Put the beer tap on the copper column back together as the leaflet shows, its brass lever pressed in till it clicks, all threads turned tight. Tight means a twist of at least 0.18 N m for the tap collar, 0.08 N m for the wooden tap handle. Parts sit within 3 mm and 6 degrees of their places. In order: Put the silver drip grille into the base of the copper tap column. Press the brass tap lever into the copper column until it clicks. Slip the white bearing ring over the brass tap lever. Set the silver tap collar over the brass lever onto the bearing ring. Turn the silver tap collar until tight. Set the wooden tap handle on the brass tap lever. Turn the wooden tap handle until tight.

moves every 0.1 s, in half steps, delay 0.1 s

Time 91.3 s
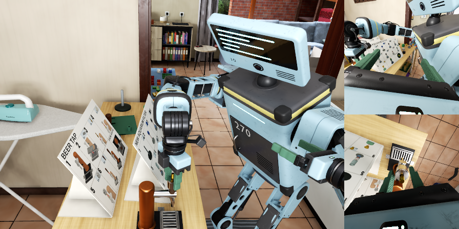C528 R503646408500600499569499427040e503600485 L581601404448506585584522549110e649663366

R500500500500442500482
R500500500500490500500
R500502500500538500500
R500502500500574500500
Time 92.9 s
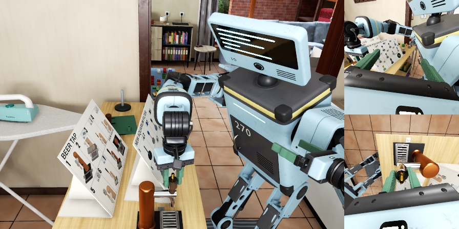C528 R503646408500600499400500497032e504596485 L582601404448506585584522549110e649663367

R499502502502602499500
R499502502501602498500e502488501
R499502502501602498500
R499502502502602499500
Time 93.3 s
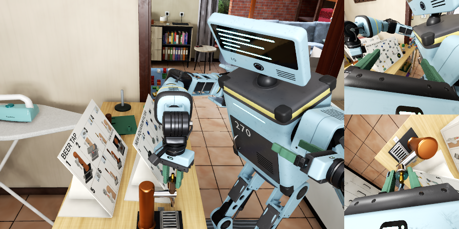C528 R503646408500600499420501560032e505594485 L582601404448506585584521549110e649663367

R499502502502604499500
R499502502500604500500
R499502502500602500500
R499502502502602499500
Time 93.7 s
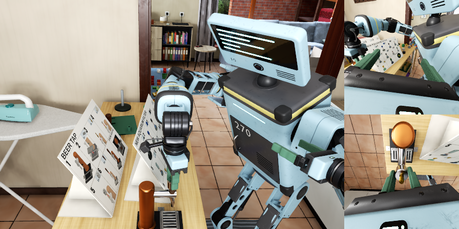C528 R503646408500600499486501599032e505592485 L582601404448506585584522549110e649663367

R499502502502602501500
R499502502502602501500
R499502502502602501500
R499502502502602501500e509482498
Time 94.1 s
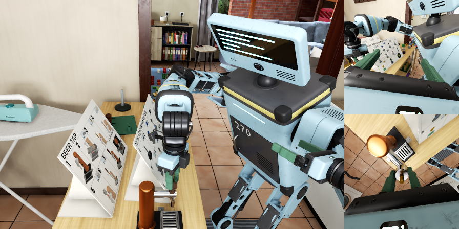C528 R503646408500600499567501574032e506589485 L582601404448506585584522549110e649663367

R499502502502600499500
R499502502502584499500
R499502502502562501500
R499502502502532501500
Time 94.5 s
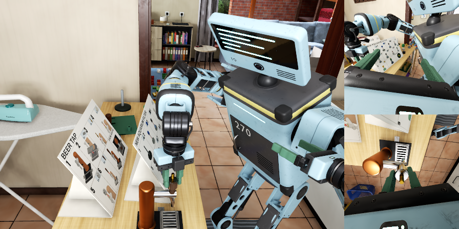C528 R504646408500600499596500530032e508586485 L582601404448506585584522549110e649663367

R499502502502510499500
hold
hold
R499502502500476500510
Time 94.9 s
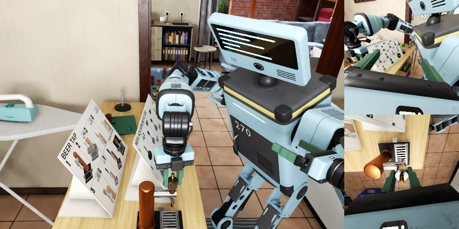C528 R504646408500600499596500527032e508586485 L582601404448506585584522549110e649663367

R499502502500448500508
R500500500501424498500
R501498498501406498500
R500500500500398500500
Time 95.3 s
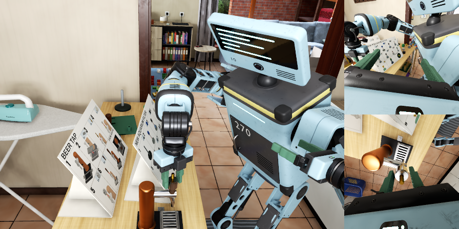C528 R503646408501600499570500571040e507589485 L581601404448506585584522549110e649663367

R500500500499398502500
R502500501500398500500
R500500500500398500500
R498500499498398499500
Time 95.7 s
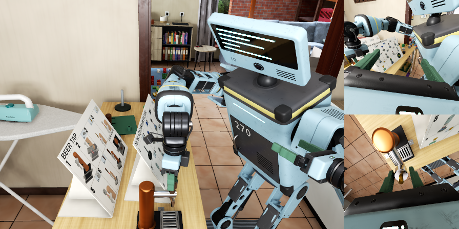C528 R503646408500600499491501600040e506591485 L581601404448506585584522549110e649663367

R500502500498396499500
R500500500500396500500
R500500500500398500500
R502500501500398500500
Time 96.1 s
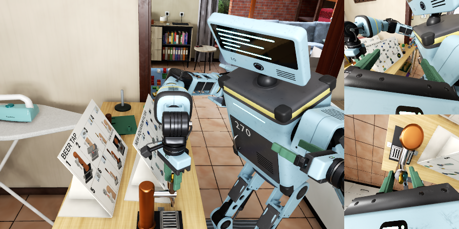C528 R503646408500600500429501571040e505594485 L581601404448506585584522549110e649663367

R500500500498398499500
R500500500498398499500
R500500500500398500500
R501500498500398500500e502500499
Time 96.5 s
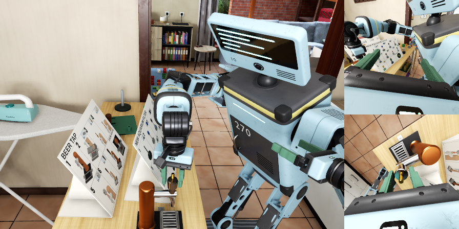C528 R503646408500600500400500491040e504596485 L581601404448506585584522549110e649663367

R501500498498398499500
R500500500498398499500
R499502502500398500500
R500500500500398500500
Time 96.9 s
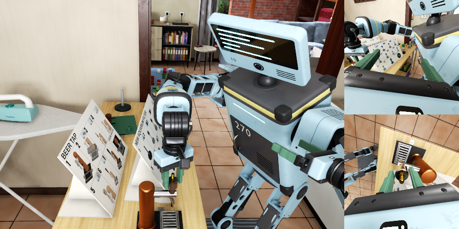C528 R503646408500600499436500424040e504597485 L581601404448506585584522549110e649663367

R501500498500398500500
R500500500500396500500
R500500500500398500500
R500500500498398499500
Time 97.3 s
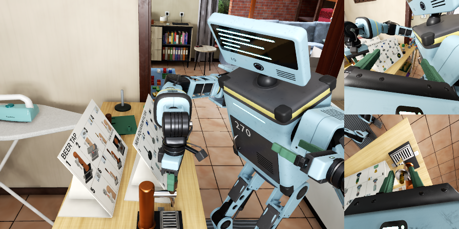C528 R503646408500600499508499400040e504599485 L581601404448506585584522549110e649663367

R500500500498398499500
R500500500500398500500
R500500500500400500500
R500502500500416500500
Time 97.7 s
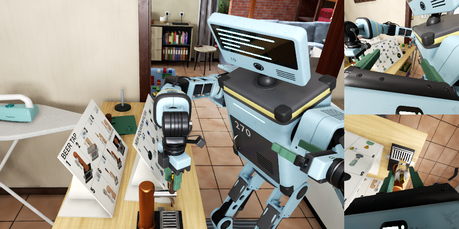C528 R503646408501600499574499433040e503600485 L582601404448506585584522549110e649663367

R500502500500442500483
R500500500500490500500
R500498500500538500500
R500498500500574500500
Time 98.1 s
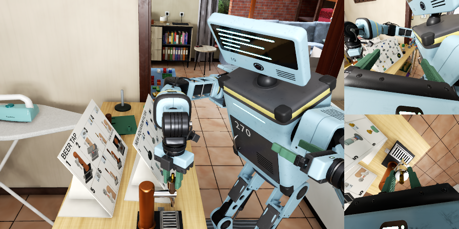C528 R503647408501600499571499430032e503601485 L581601404448506585584522549110e649663367

R500500500500594500500
R500500500500600500500
R499500502502602501500e502488501
R499500502502602501500
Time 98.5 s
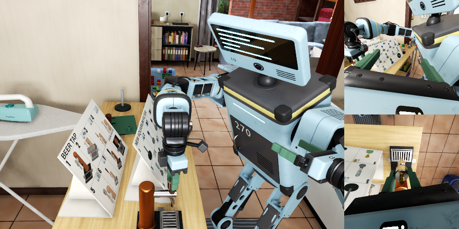C528 R504647408500600499512499401032e503599485 L581601404448506585584522549110e649663367

R499500502502602501500
R499500502502604501500
R499500502502602499500
R499500502502602499500
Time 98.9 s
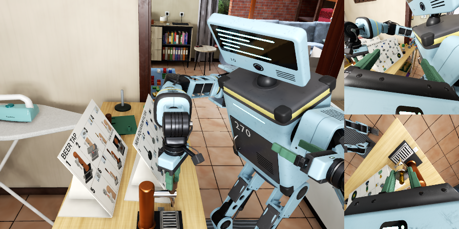C528 R504647408500600499439499421032e503598485 L582601404448506585584522549110e649663366

R499500502502602499500
R499500502502602499500
R499500502502602499500
R499500502502602499500
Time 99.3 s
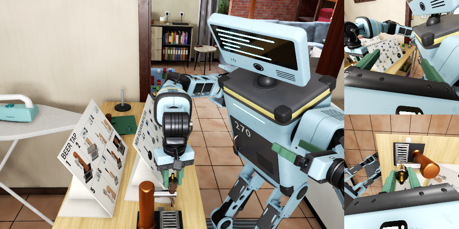C528 R503647408500600499400500496032e504596485 L582601404448506585584522549110e649663366

R499500502502604499500
R499500502501604498500e504484499
R499500502500602500500
R499500502500602500500
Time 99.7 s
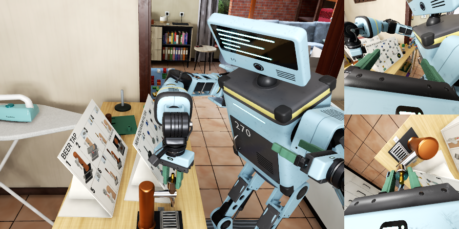C528 R503647408500600499420501560032e505594485 L582601404448506585584522549110e649663367

R499500502501602498500
R499500502502602499500
R499500502502602501500
R499500502502602501500
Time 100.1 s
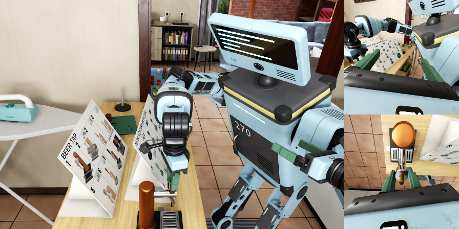C528 R503647408500600499495501600032e505592485 L581601404448506585584522549110e649663367

R499500502502604501500
R499500502502602501500
R499500502502602499500
R499500502502604499500
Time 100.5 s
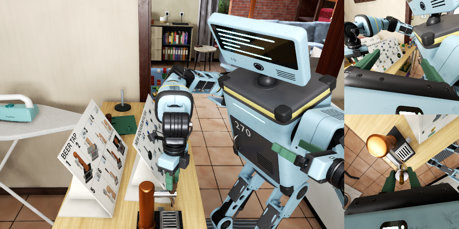C528 R503647408500600499559501581032e506590485 L582601404448506585584522549110e649663367

R499500502502600499500
R499500502502582499500
R499500502502562499500
R499500502502534499500
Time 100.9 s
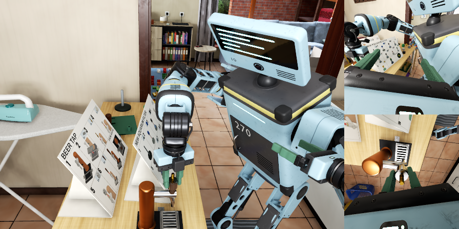C528 R504647408500600499596500528032e507587485 L582601404448506585584522549110e649663367

hold
hold
R499500502500476500510
R499500502500448500508
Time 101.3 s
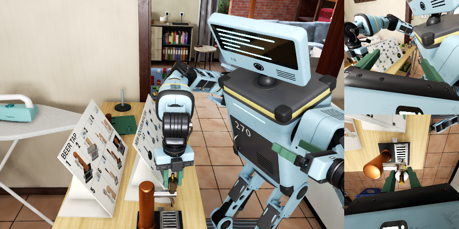C528 R503647408500600499593501538042e507587485 L581601404448506585584522549110e649663367

R500500500501424498500
R501500498501406498500
R501500498500398500500
R502500501500398500500
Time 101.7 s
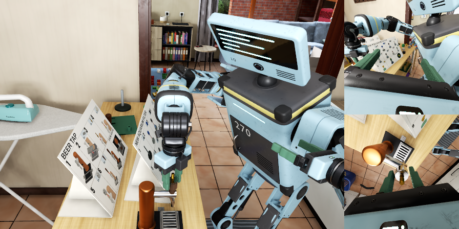C528 R503647408501600499554500584040e506590485 L581601404448506585584522549110e649663367

R499500502500398500500
R500500500498398499500
R500500500498398499500
R500500500499398502500e499500502
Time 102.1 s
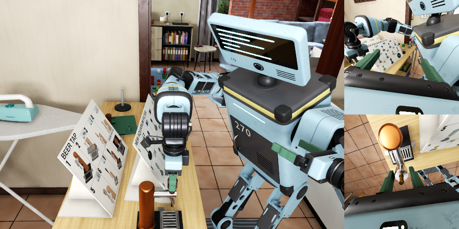C528 R503647408501600499480501598040e505593485 L581601404448506585584522549110e649663367

R500500500499398502500
R501500498498398499500
R500500500498398499500
R500500500500398500500
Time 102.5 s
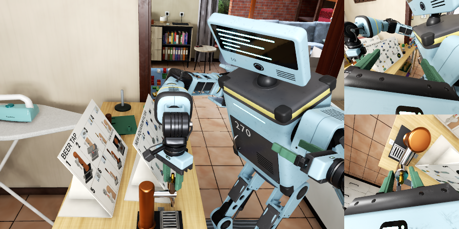C528 R503647408500600499417501556040e504594486 L582601404448506585584522549110e649663367

R500500500500398500500
R500500500500398500500
R500500500500398500500
R500502500500396500500
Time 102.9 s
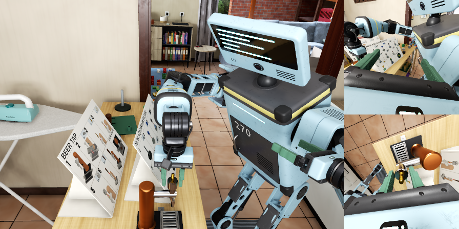C528 R503647408500600499402500481040e504596485 L581601404448506585584522549110e649663367

R500500500498398499500
R500500500498398499500
R500500500500398500500
R500500500500398500500
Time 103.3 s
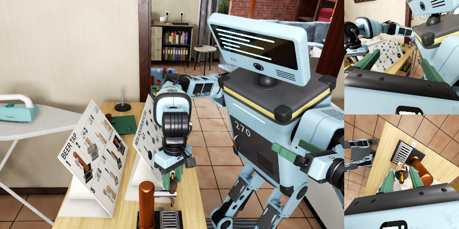C528 R503647408500600499452499412040e503598485 L581601404448506585584522549110e649663367

R501500498500398500500
R500500500500398500500
R502500501500398500500
R500500500500398500500
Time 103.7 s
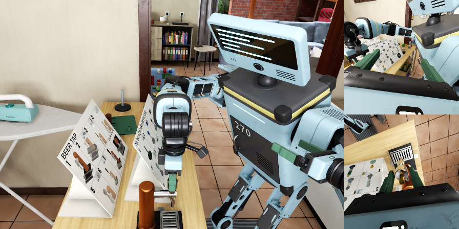C528 R503647408500600499518499402040e503600485 L581601404448506585584522549110e649663367

R500500500500398500500
R500500500498400499500
R500500500498416499500
R500500500500442500483
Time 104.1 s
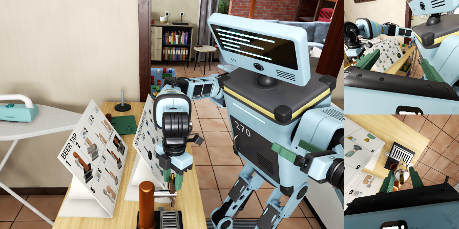C528 R503647408501600499578499438040e503601485 L581601404448506585584522549110e649663367

R500500500500490500500
R500500500500538500500e502488501
R500500500500574500500
R500500500502594501500
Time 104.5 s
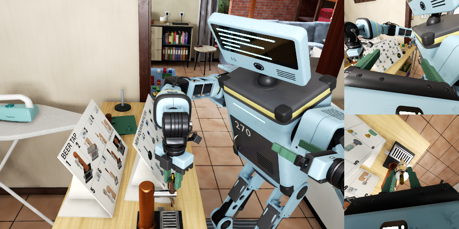C528 R504647408501600499565499424032e503600485 L582601404448506585584522549110e649663367

R500500500502600501500
R498500499500602500500
R498500501502602501500
R498500501502602501500
